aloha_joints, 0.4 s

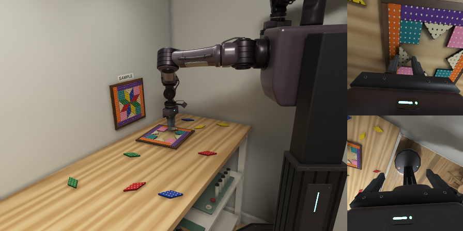R joints 164 12 -108 109 -57 68 -164, 306 27 471, 0 0 -100, 0 -100 0, 110. L joints 75 82 -102 82 -64 2 157, 387 544 36, 0 -1 -100, -92 40 0, 33. Torso joints 765. Base. Camera -807 433 528, 94 8 -33, 7 -100 -4
[1.317, 1.435, -1.773, 1.434, -1.112, 0.030, 2.740, 0.30, 2.868, 0.202, -1.893, 1.895, -0.990, 1.180, -2.858, 1.00, 0.765, 0.000, 0.000, 0.000]

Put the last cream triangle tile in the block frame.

[1.303, 1.431, -1.778, 1.433, -1.093, 0.029, 2.745, 0.00, 2.868, 0.202, -1.893, 1.895, -0.990, 1.180, -2.858, 1.00, 0.765, 0.000, 0.000, 0.000]
